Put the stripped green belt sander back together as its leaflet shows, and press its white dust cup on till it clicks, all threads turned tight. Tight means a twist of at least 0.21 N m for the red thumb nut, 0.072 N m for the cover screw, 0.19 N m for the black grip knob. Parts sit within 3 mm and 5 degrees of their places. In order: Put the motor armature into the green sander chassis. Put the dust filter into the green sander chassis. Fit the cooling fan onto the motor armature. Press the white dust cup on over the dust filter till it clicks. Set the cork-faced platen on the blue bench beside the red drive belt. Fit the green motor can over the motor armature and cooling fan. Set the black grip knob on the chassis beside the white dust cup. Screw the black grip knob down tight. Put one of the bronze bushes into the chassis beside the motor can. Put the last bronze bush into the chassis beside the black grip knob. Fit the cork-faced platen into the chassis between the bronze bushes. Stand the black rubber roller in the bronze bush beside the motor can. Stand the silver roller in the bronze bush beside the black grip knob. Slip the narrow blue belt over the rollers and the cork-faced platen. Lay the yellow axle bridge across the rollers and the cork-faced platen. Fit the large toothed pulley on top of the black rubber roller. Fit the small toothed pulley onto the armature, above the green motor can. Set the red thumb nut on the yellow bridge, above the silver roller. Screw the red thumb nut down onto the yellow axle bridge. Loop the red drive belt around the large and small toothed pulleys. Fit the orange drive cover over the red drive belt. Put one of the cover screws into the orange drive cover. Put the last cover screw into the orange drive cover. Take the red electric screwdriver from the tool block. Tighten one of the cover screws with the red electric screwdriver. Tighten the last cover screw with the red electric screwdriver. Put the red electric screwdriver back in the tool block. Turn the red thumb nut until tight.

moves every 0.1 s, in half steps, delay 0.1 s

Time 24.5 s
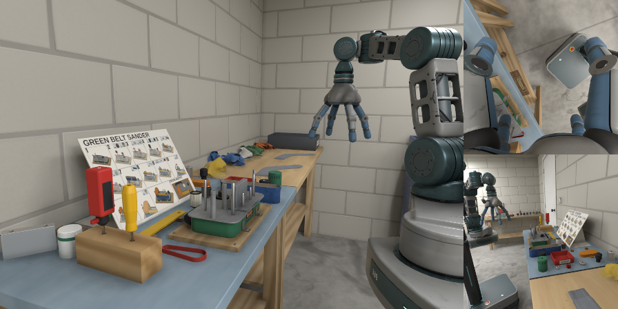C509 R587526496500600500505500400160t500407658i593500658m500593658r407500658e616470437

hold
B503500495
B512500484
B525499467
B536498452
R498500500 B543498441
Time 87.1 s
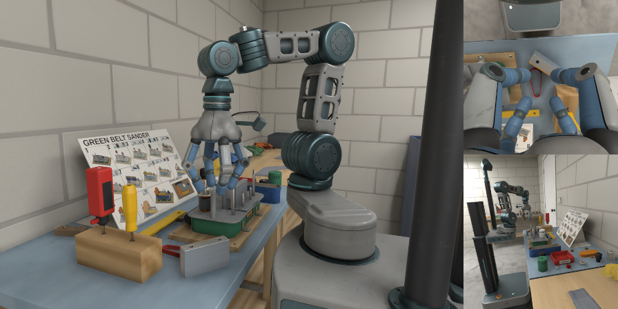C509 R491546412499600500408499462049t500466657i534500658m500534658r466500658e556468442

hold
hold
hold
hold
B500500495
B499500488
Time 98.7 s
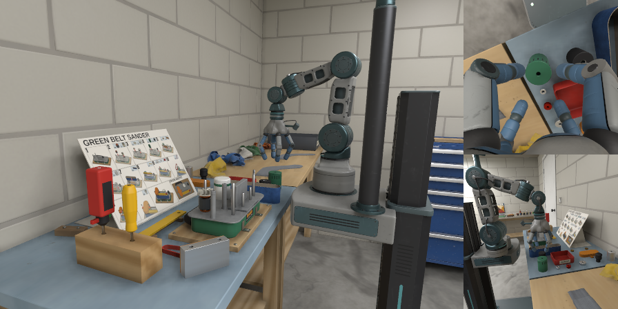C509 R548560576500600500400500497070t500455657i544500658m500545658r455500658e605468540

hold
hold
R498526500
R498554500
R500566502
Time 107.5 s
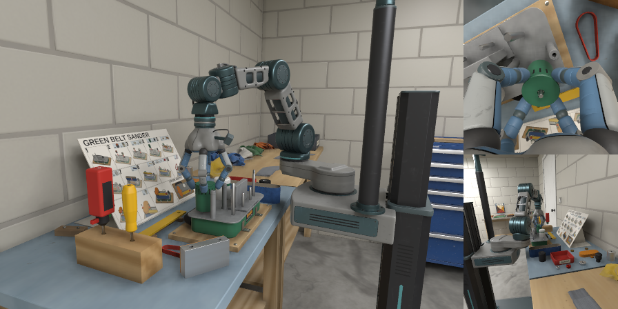C509 R481559459500600500400500503050t500465657i535500657m500534657r466500657e532480508

Rm502462480
Rm502462480
R500500500m502462480
Rm502462480
Rt500518493i471500487m501470486r528500488
Rt500506498i490500497m501489497r510500497
Rt500499500i501500500m500501500r499500500
Rt500497500i503500500m500503500r497500500
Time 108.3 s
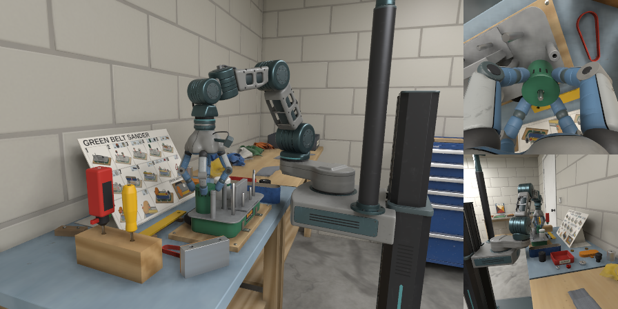C509 R481560459500600500400500503053t500464657i536500657m500535658r465500657e532480508

hold
hold
R500496500
R500480502
R501462504t500503501i496500500m500497500r503500500
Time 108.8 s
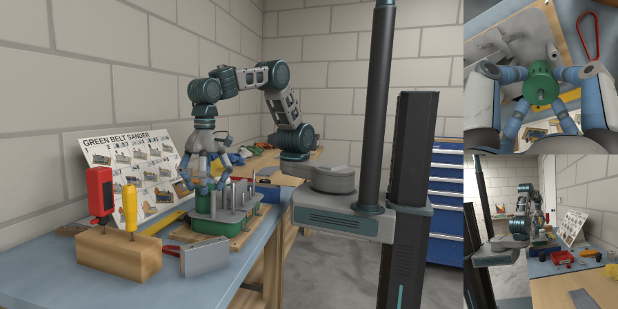C509 R481559459500600500400500503057t500462657i538500657m500537658r463500657e532480508

R501450515
R497450528t500501501i499500500m500499500r499500500
R493464556t500509497i486500496m500485495r514500496
R492482584t500501500i499500500m500498500r501500500
R490496609t500508497i489500496m500488496r511500496
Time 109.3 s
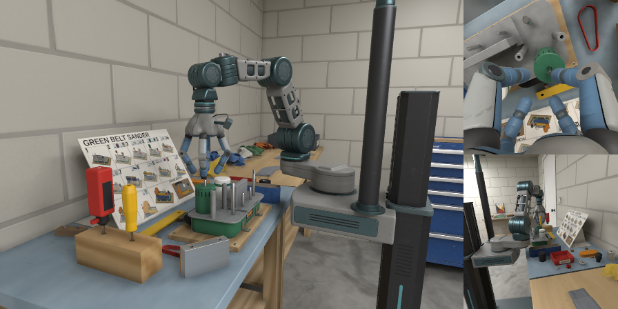C509 R480549473500600499400500502042t500468656i530500656m500529656r470500656e536476516

R490504621t500497502i505500502m500507502r495500502
R487510622t500497501r495500502
R487512622m500508502
R489512623502498500500
R489510623
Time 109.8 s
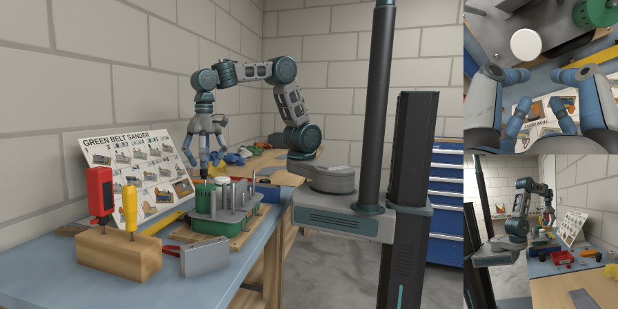C509 R477551502500600499400500502050t500465657i534500657m500534657r466500657e543474530

R489510623i501500500
R487512622
R487512622e503512540
R489512623
R489512623
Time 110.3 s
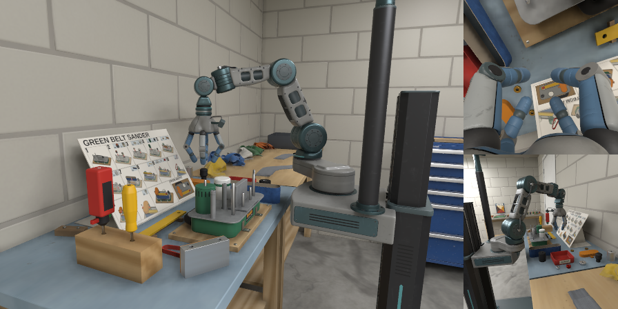C509 R474554535500600500400500501050t500465657i534500658m500535657r466500658e545476541

R488512620
R488512620
R489512623
R489512625502498500500
R487512622
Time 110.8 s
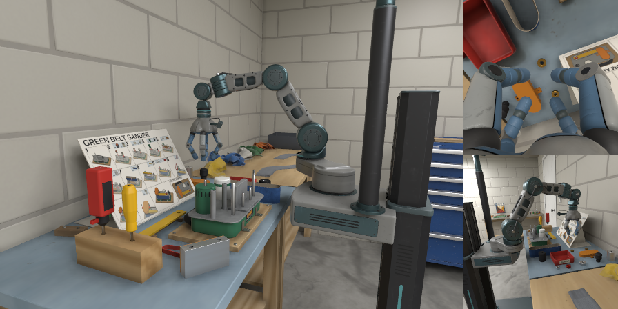C509 R471557571500600500400500500050t500465657i534500658m500535657r466500658e540480552

R488512620
R488512620e469540552
R488512618e469546554
R489512613
R490514594
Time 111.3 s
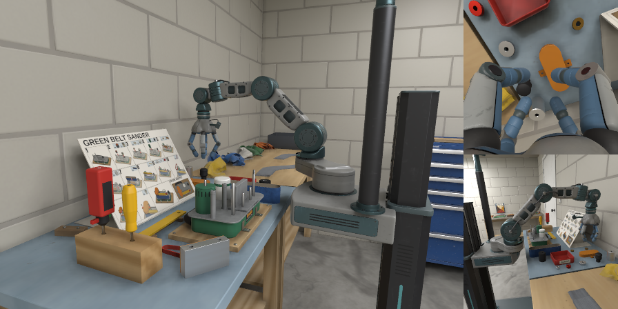C509 R468561602501600500400501500050t500465657i534500658m500535657r466500658e532490566

R489516571
R493518548
R495516528
R497510512
hold
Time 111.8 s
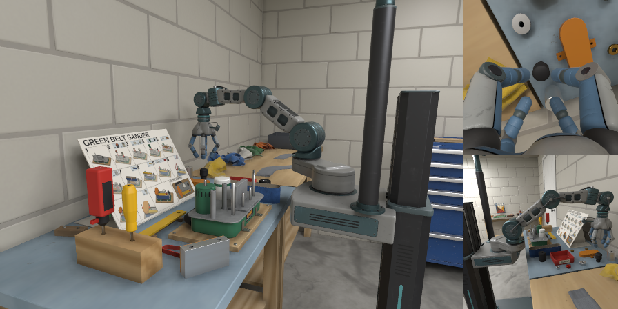C509 R467564612500600500400500500050t500465657i534500658m500535657r466500658e527497572

R500500500500500500500
hold
hold
R499528498
R499554498
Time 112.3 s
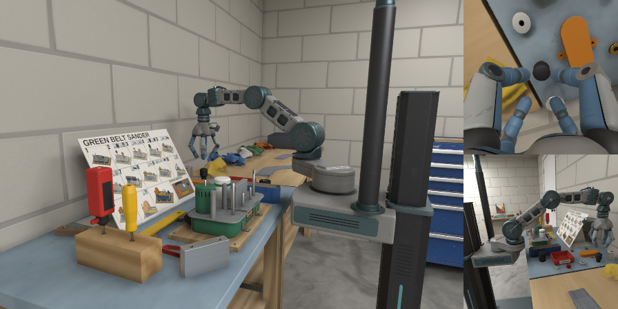C509 R467568611500600500400500500050t500465657i535500658m500535657r466500658e527497572

R500568498
R500564498
R500550498
R500534500
R500516500
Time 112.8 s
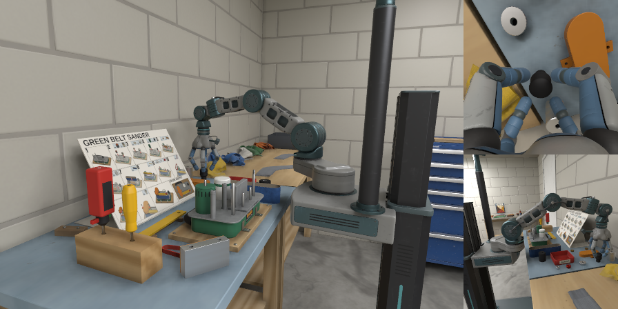C509 R467581611501600500400501500050t500465657i535500658m500535657r466500658e526501573

hold
hold
Rt500505500i495500500m500496500r505500500
hold
Rt500505500i495500500m500496500r505500500
Rt500505500i495500500m500496500r505500500
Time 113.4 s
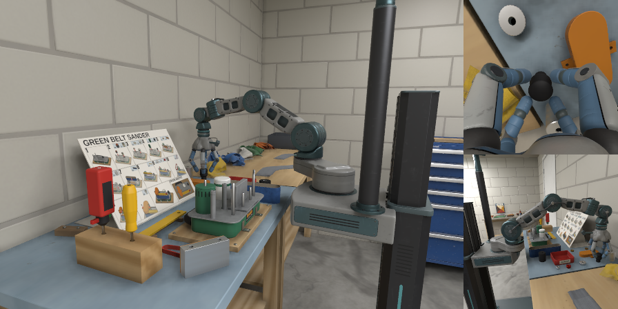C509 R467581611500600500400500500043t500469657i531500658m500532657r469500658e526501573

Rt500505500i495500500m500496500r505500500
Rt500505500i495500500m500496500r505500500
Rt500505500i498500500m500496500r501500500
Rt500505498i492500497m500493498r508500497
Rt500513493i478500489m500479490r522500489
